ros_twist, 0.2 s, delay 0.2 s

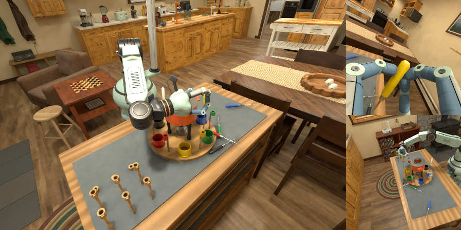R 662 -62 335, 30 95 1, 95 -30 1, 9, tips 0 -20 132, 5 7 131, -7 7 130. Base. Camera 973 -476 639, -62 49 -61, 65 75 -6

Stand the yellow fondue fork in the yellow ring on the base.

twist: {linear: {x: 0.000, y: 0.000, z: -0.031}, angular: {x: 0.00, y: 0.00, z: 0.00}}
gripper: {position: 0.000}
thumb: {thumb_x: 0.000, thumb_y: 0.000, thumb_z: 0.000}
index: {index_x: 0.000, index_y: 0.000, index_z: 0.000}
middle: {middle_x: 0.000, middle_y: 0.000, middle_z: 0.000}
cmd_vel: {linear: {x: 0.000, y: 0.000}, angular: {z: 0.00}}
